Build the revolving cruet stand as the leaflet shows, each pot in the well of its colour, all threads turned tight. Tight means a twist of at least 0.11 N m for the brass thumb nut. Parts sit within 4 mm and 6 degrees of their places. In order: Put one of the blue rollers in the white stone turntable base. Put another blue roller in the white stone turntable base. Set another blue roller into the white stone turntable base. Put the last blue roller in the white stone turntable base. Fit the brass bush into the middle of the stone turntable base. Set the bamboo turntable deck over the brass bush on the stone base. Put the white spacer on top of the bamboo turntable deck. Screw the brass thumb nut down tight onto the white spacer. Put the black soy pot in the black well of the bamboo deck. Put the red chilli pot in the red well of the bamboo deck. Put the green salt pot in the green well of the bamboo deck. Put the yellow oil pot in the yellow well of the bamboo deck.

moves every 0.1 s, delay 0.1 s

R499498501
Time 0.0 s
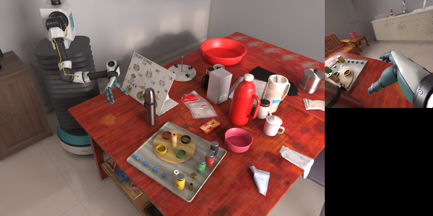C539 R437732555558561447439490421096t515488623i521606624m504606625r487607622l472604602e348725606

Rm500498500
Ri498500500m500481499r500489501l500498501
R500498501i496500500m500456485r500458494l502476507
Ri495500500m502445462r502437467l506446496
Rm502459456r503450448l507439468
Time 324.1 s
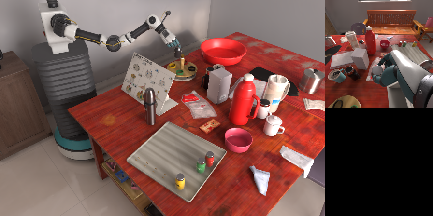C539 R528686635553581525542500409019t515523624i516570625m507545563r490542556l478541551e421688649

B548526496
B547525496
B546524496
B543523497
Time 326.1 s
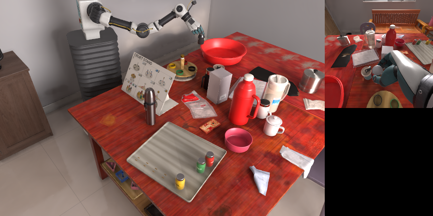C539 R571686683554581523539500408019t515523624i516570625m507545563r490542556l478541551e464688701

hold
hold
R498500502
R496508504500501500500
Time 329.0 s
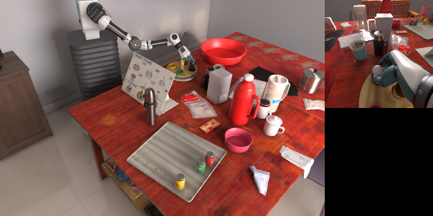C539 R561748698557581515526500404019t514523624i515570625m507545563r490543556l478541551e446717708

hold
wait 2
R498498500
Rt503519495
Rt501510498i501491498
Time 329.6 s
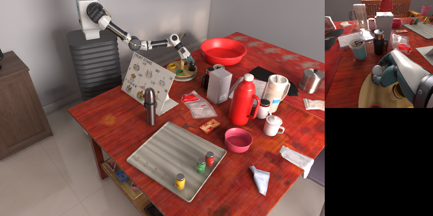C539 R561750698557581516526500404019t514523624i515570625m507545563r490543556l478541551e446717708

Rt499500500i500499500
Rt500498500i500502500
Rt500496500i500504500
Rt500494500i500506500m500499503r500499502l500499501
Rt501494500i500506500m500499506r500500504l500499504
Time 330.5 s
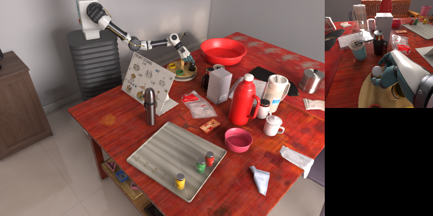C539 R560747697557581515526500404031t515515624i515578625m507544570r490541561l478540555e446718708

R513451501500495500500r500500502
R519449501500493500500m500500501r500500502
R522448501500493500500l500500501
R523447501500493500500
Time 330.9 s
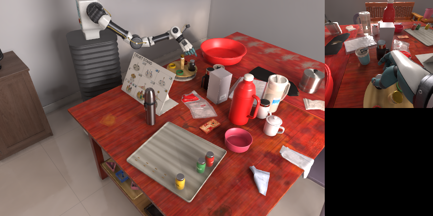C539 R564731697556581519532500405031t515515624i515578625m506544574r490540565l479539559e451712707

R522449502500493500500
R521450501500493500500
R518458501500494500500
R513468501500496500500
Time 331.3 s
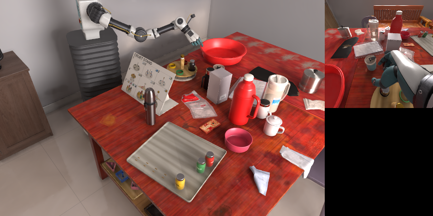C539 R574712698553581524541500409031t515515624i515578625m506544574r490540566l478539560e460697709

R507480501500497500500
hold
hold
hold
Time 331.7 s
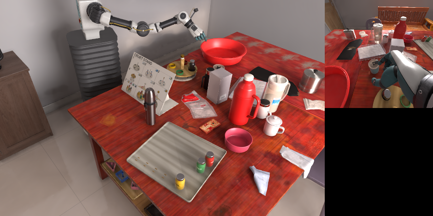C539 R578703698552581527545501411031t515515624i515578625m506544574r490540566l478539560e464689709

hold
B499500500
B497498500
B494496500
B491494500
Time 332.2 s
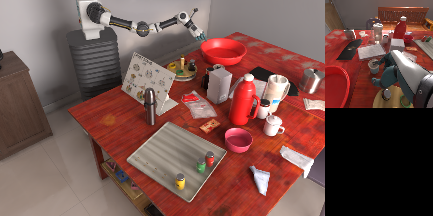C539 R578703698552581527545500411031t515515624i515578625m506544574r490540566l478539560e463689709

B487492501
B484490501
B480488501
B477486500
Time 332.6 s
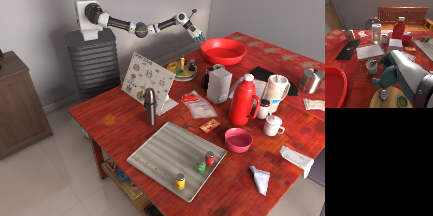C539 R574703692552581527545500411031t515515624i515578625m506544574r490540566l478539560e458689702

B474485501
B472483501
B470481501
B466479501
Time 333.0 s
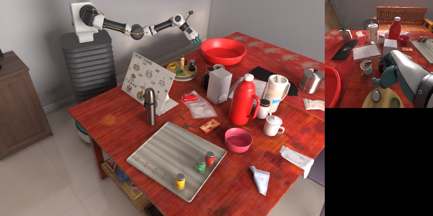C539 R567703684552581527546500411031t515515624i515578625m506544574r490540566l478539560e453689695

B463478501
B462476501
B460475501
B457474501
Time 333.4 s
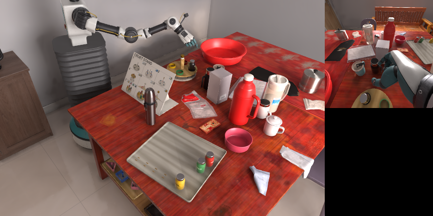C539 R557703671552581527546500411031t515515624i515578625m506544574r490540566l478539560e443689681

B455473501
R497496501500500499500 B454471502
B452470502
B451470502
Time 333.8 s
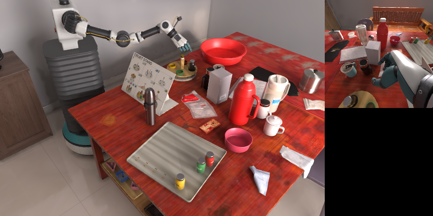C539 R543703652552581527546500411031t515515624i515578625m506544574r490540566l478539560e427689660

B450469501
B449469501
B448468501
B448468502
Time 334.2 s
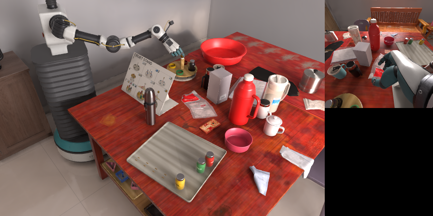C539 R529703633552581528547500411031t515515624i515578625m506544574r490540566l478539560e413689640

B448468502
B448468502
B447468502
B448468502
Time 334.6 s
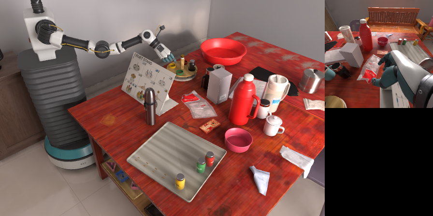C539 R516703616552581528547500412031t515515624i515578625m506544574r490540566l478539560e402689625

B448468501
R498498500 B451469501
B452470501
B452471502
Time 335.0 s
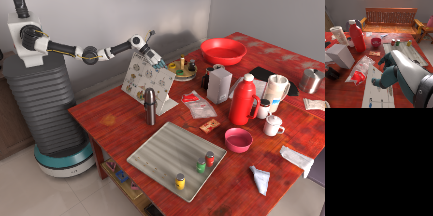C539 R502703596552581528547500412031t515515624i515578625m506544574r490540566l478539560e388689605

B454472502
B456473501
B457474501
B460475501
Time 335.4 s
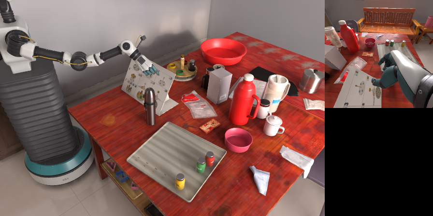C539 R489703579552581528548500412031t515515624i515578625m506544574r490540566l478539560e375689587

B462476501
B464478501
B467480501
B469481501
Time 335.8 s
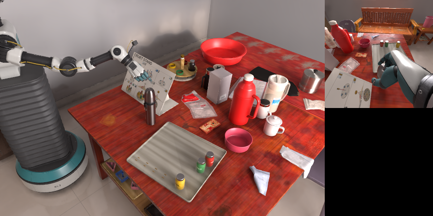C539 R479703564551581528548500412031t515515624i515578625m506544574r490540566l478539560e364689572

B472483501
B475485501
B478486501
B481488501
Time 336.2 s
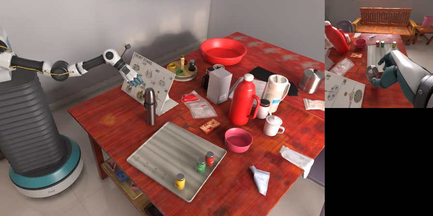C539 R471703553551581529548500412031t515515624i515578625m506544574r490540566l478539560e357689560

B485491501
B487493500
B491494500
B494496500
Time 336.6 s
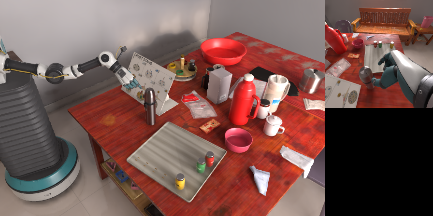C539 R467703547551581529548500413031t515515624i515578625m506544574r490540566l478539560e352689554

hold
B499498500
B500496501
B500492503
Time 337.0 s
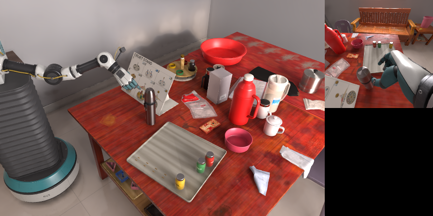C539 R466703545551581529548500413031t515515624i515578625m506544574r490540566l478539560e351689552

B500488504
B499484505
B499481505
B499477507
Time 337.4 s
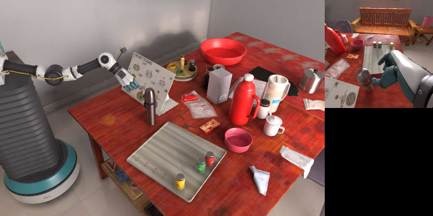C539 R468703543551581529549500413031t515515624i515578625m506544574r490540566l478539560e353689549

B499474508
B499471509
B499468509
B499465510
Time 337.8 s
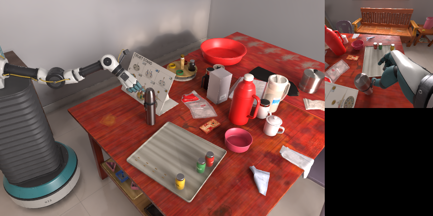C539 R472703538550581530551500414031t515515624i515578625m506544574r490540566l478539560e358689541

B499462511
B499459512
B498457513
B498454514
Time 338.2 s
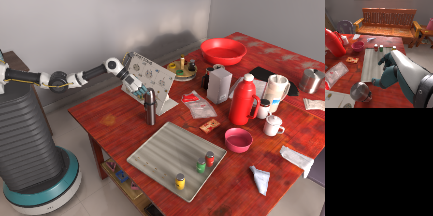C539 R480703531549581532554500416031t515515624i515578625m506544574r490540566l478539560e365689531

B498451515
B499450515
B499447516
B499446516
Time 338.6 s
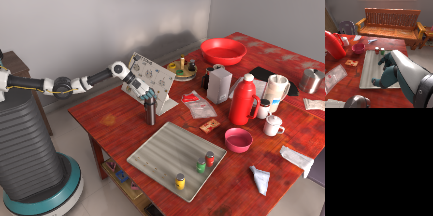C539 R489703522548581534557500418031t515515624i515578625m506544574r490540566l478539560e375689517

B498444517
B498443517
B498442517
B498440517
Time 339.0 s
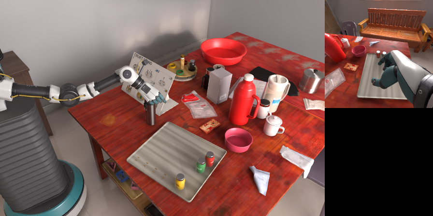C539 R501703513546581536561500421031t515515624i515578625m506544574r490540566l478539560e387689502

B498440518
B499439518
B499440518
B499438518
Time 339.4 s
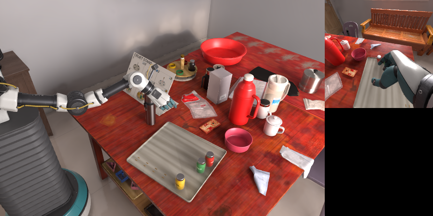C539 R514703503544581539565500424031t515515624i515578625m506544574r490540566l478539560e400689487

B498440518
B498439518
B498441518
B499441518
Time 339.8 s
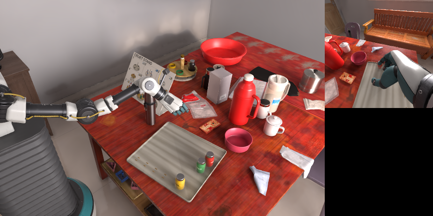C539 R528703493542581541569500428031t515515624i515578625m506544574r490540566l478539560e415689471

B499443517
B498442517
B498445516
B498447516
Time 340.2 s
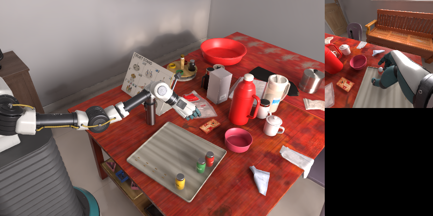C539 R542703486540581543573500431031t515515624i515578625m506544574r490540566l478539560e430689458

B499449516
B499450515
B499453514
B498455513
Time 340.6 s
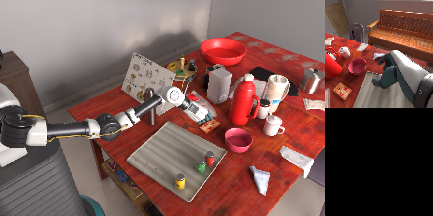C539 R554703479538581545576500435031t515515624i515578625m506544574r490540566l478539560e444689446

B498458513
B499460512
B499463511
B499467510
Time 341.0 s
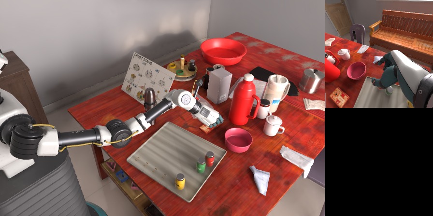C539 R564703474537581546578500437031t515515624i515578625m506544574r490540566l478539560e456689437

B499470509
B499472508
B499475507
B499479506
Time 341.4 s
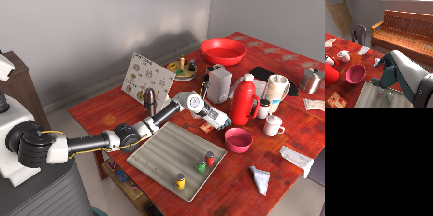C539 R572703470535581547580500440031t515515624i515578625m506544574r490540566l478539560e464689431

B499483505
B500486504
B500490503
B500494502
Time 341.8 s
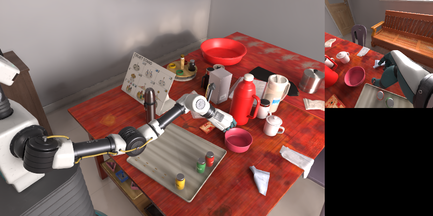C539 R577703468535581548581500441031t515515624i515578625m506544574r490540566l478539560e470689427

hold
hold
hold
hold
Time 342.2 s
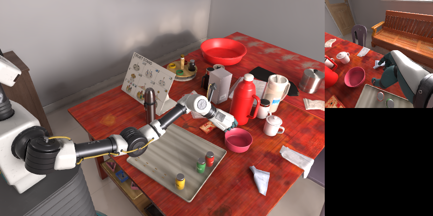C539 R578703468534581548581500441031t515515624i515578625m506544574r490540566l478539560e471689426

hold
hold
hold
hold
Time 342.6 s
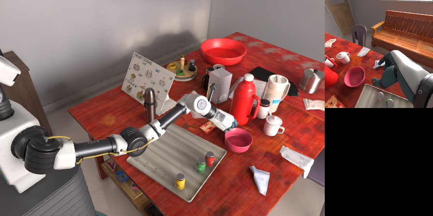C539 R578703468534581548581500441031t515515624i515578625m506544574r490540566l478539560e471689426

R494509498500497500500i500501500
R490522496501495499500
R487537493501492499500
R485543492502490499500
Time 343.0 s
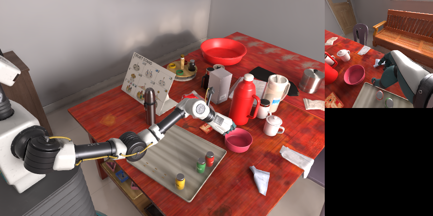C539 R576709467533580549583500445031t515515624i515579625m506544574r490540566l478539560e470694424

R484548491502489499500
R483549492502489499500
R483549492502489499500
R483549492502488499500
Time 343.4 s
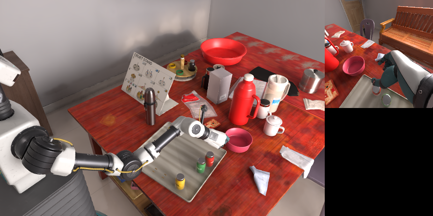C539 R570728464526579556590500457031t515515624i515579625m506544574r490540566l478539560e465710413

R484547492503489499500
R485543493502490499500
R488532494502493499500
R491522496501495500500
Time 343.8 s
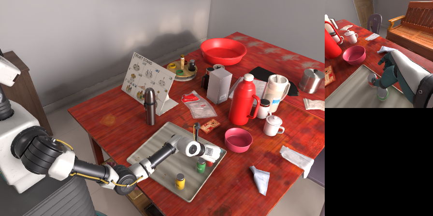C539 R564747462519577561596500471031t515515624i515579625m506544574r490540566l478539560e460720403

R495510498501497500500
hold
hold
hold
